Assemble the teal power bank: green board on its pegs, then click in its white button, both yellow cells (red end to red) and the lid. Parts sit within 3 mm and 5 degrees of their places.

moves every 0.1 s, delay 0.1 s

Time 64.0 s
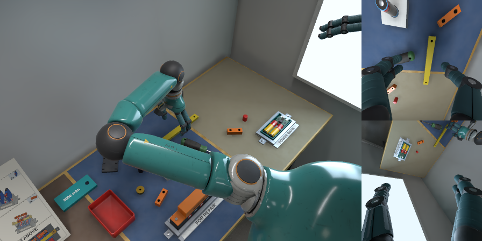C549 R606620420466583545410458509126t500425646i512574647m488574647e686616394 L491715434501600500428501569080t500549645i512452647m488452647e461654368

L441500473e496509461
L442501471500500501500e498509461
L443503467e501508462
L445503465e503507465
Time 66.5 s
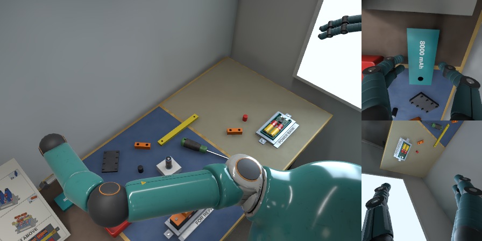C549 R606620420466583545410458509126t500425646i512574647m488574647e686616394 L412736381500600500428500569070t500543645i512457647m488456647e463658328

L500505499t500499500i500501500m500501500
Lt500501500i500501500m500501500
hold
hold
Lt500496500i500504500m500504500
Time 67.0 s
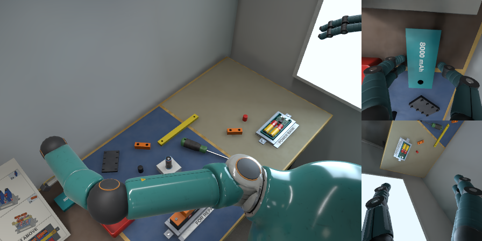C549 R606620420466583545410458509126t500425646i512574647m488574647e686616394 L412738380500600500428500569067t500542645i512459647m488458647e462657330

Lt500495500i500505500m500505500
Lt500495500
Lt500495500i500505500m500505500
Lt500495500i500505500m500505500
Lt500495500i500505500m500505500
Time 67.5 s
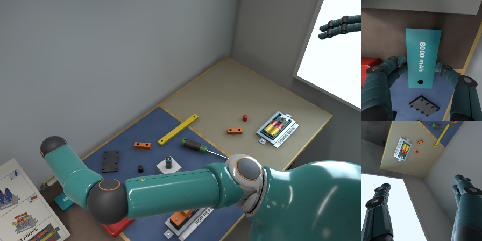C549 R606620420466583545410458509126t500425646i512574647m488574647e686616394 L412738380500600500428500569057t500537645i512463647m488463647e462657330

Lt500499500i500501500m500501500
Lt500495499i500503499m500503499
Lt500492499i500506499m500506499
Lt500490498i500507498
Li500508499m500507499
Lt500490498m500508499
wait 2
L502486502
L507472506
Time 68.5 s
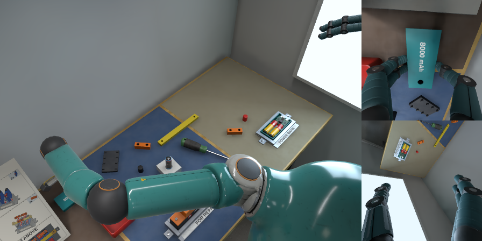C549 R606620420466583545410458509126t500425646i512574647m488574647e686616394 L412738380500600500428500569053t500535645i512465647m488465647e462657330

L521466515
L534466525e505489496
L544471533e503492499
L549478536e501493504
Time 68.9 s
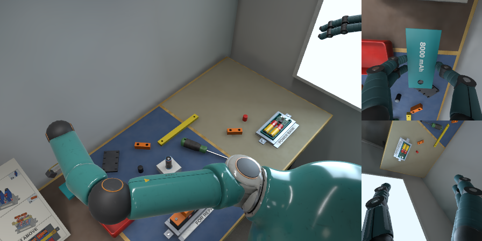C549 R606620420466583545410458509126t500425646i512574647m488574647e686616394 L421725387500600500428500569053t500535645i512465647m488465647e465652328

L551484537e499494510
L552487537e496497515
L553489536e494500519
L554491536
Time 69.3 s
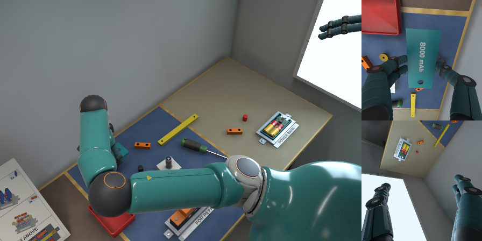C549 R606620420466583545410458509126t500425646i512574647m488574647e686616394 L443717402499600500428500569053t500535645i512465647m488465647e464649331

L554493535
L555494534
L556495533
L557496532
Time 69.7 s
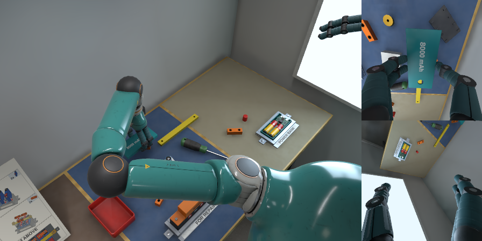C549 R606620420466583545410458509126t500425646i512574647m488574647e686616394 L466713417500600500428500569053t500535645i512465647m488465647e462649343

L558497531
L558497530
L559498528
L559499526
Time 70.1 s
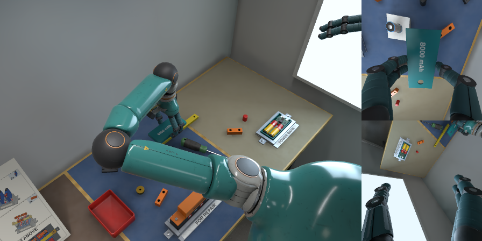C549 R606620420466583545410458509126t500425646i512574647m488574647e686616394 L492711430500600500428500569053t500535645i512465647m488465647e461651363

L560500525e513509556
L561500524e519507557
L561501523e524507556
L561503522e530507555
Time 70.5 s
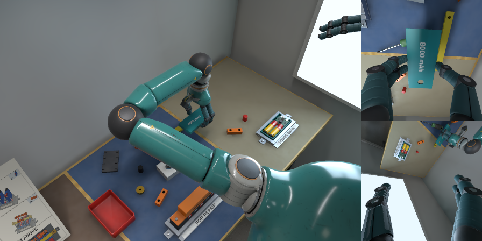C549 R606620420466583545410458509126t500425646i512574647m488574647e686616394 L518711441500600500428500569053t500535645i512465647m488465647e467655387

L562503521e534507552
L563504519e538506548
L563505518e544505545
L563507518e546505540
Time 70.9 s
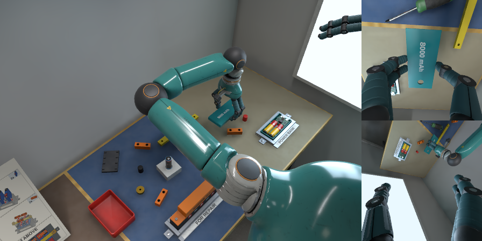C549 R606620420466583545410458509126t500425646i512574647m488574647e686616394 L545712450500600499428500569053t500535645i512465647m488465647e482658410

L562509517
L561512516
L554515514
L544518511
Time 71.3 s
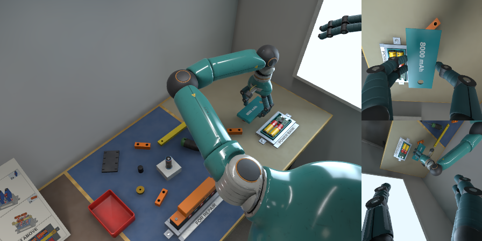C549 R606620420466583545410458509126t500425646i512574647m488574647e685616394 L572716457500600499428500569053t500535645i512465647m488465647e504661426

L527519507501500498500
L512518502
L502510501
L500504500500501500500
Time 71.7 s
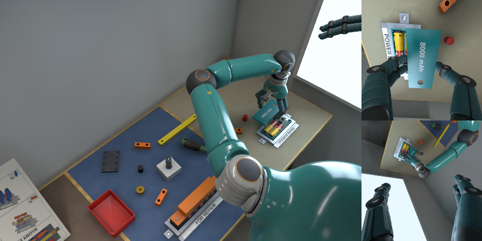C549 R607620420466583545410458509126t500425646i512574647m488574647e685616394 L585723460501600500428501569053t500535645i512465647m488465647e516666431

hold
L500500499500500500500
hold
hold
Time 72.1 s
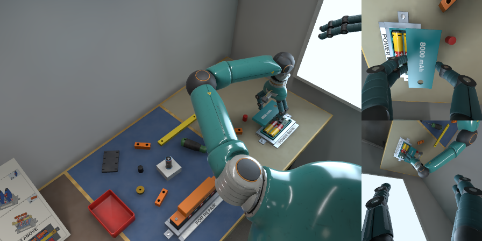C549 R606620420466583545410458509126t500425646i512574647m488574647e686616394 L585725460501600500428501570053t500535645i512465647m488465647e516666431

hold
L508500493
L515501486501500501500
L519502482
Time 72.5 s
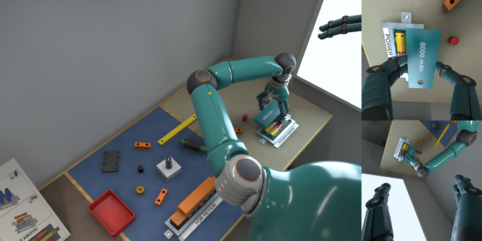C549 R606620420466583545410458509126t500425646i512574647m488574647e686617394 L588725458501600500428501569053t500535645i512465647m488465647e516666431

L518503482501499501500
L512507488
L506511495
L502512499
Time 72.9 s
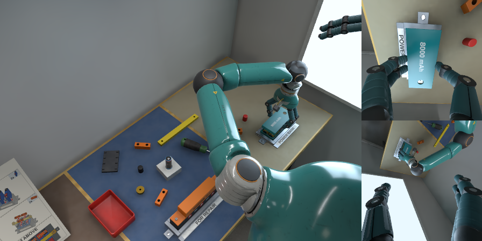C549 R606620420466583545410458509126t500425646i512574647m488574647e686616394 L594727452499600502427498569053t500535645i512465647m488465647e521666433

L500509500
L500507500
L500506500
hold
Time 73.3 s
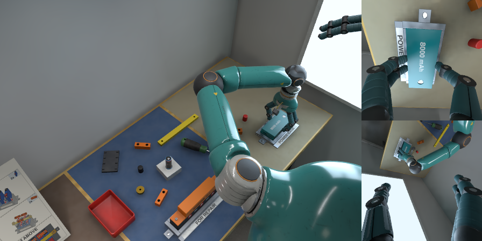C549 R606620420466583545410458509126t500425646i512574647m488574647e686616394 L594731452499600501427499569053t500535645i512465647m488465647e522669433

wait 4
Lt500483496i500513497m500513497
Lt500473492i500521495m500521495
L500503500t500469490i500524494m500524494
L500505500t500468489i500524494m500524494
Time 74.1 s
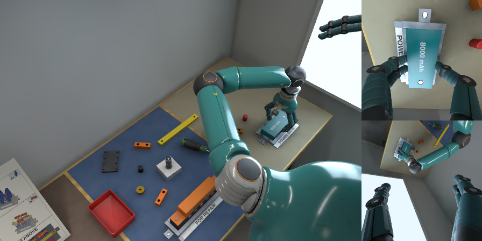C549 R606620420466583545410458509126t500425646i512574647m488574647e686617394 L594732452500600501427499569052t500535645i512466646m488466646e522669433

L500507500
L500510500i500524494m500524494
L500513500
L500515500
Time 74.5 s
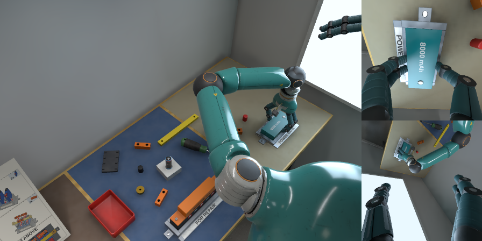C549 R606620420466583545410458509126t500425646i512574647m488574647e686616394 L594733452500600502427499569051t500534645i512466646m488466646e522670433

L500515500e504503501
L500515500
hold
L499514500
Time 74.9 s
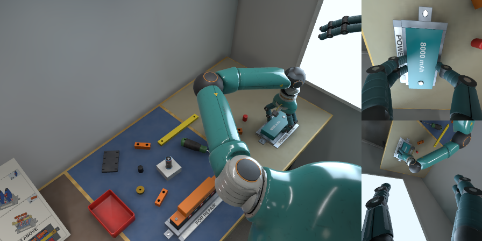C549 R606620419466583545410458509126t500425646i512574647m488574647e686616394 L594733452500600502428499569051t500535645i512467645m488466646e522669433

L499510500
L499505500
L499500500
L500497500
L500496500500500501500
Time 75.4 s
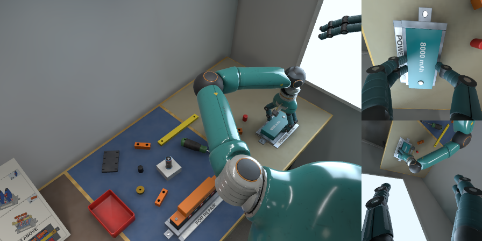C549 R606620420466583545410458509126t500425646i512574647m488574647e686616394 L594733452500600501428499569051t500535645i512466646m488466646e522669433

hold
hold
hold
hold
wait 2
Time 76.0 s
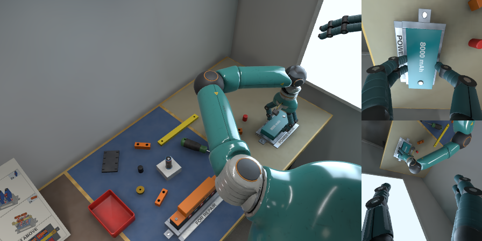C549 R606620420466583545410458509126t500425646i512574647m488574647e686616394 L594732452499600501428498569051t500535645i512466646m488466646e522668433

L500501500t500484497i500513498m500513498
L500502500t500501500i500501500m500501500
L500502500t500502500i500499500m500499500
Lt500502500i500497500m500497500
Lt500502500i500496500m500496500
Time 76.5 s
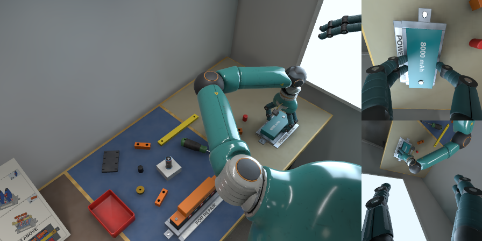C549 R606620420466583545410458509126t500425646i512574647m488574647e686616394 L594732452499600501428498569056t500538645i512464646m488464646e522668433

L500499500t500505500i500494500m500494500
L500491500t500506500
L500481500t500504500
L499470500
L499461500
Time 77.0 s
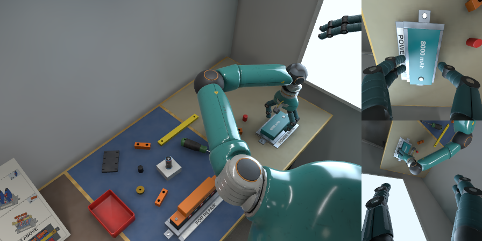C549 R606620420466583545410458509126t500425646i512574647m488574647e686616394 L594728452499600501428498569067t500543645i512459646m488459646e522666433

L500454500
L501452500
L500459500
L500471500
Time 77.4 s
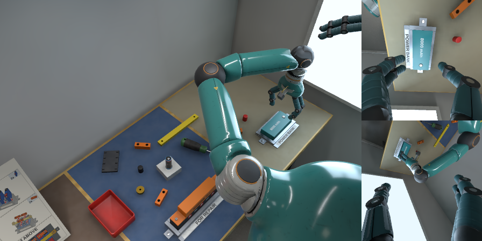C549 R606620420466583545410458509126t500425646i512574647m488574647e686616394 L594709452499600501428499569067t500543645i512459646m488459646e522657431

L500486500
hold
L500500500
hold
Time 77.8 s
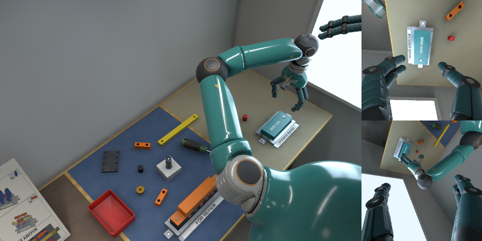C549 R606620420466583545410458509126t500425646i512574647m488574647e686616394 L594702451499600501427499569067t500543645i512459646m488459646e523654431

hold
hold
hold
hold
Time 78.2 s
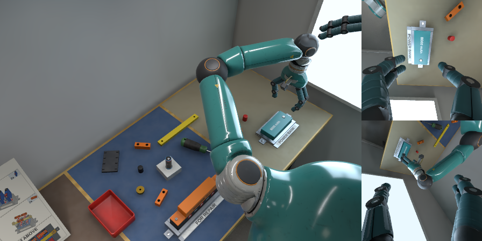C549 R606620420466583545410458509126t500425646i512574647m488574647e686616394 L594701451499600501427499569067t500543645i512459646m488459646e523653431

hold
hold
hold
hold
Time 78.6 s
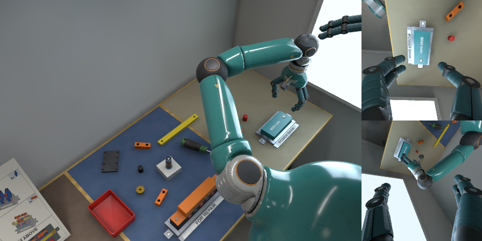C549 R606620420466583545410458509126t500425646i512574647m488574647e686616394 L594701451499600501427499569067t500543645i512459646m488459646e523653431

done
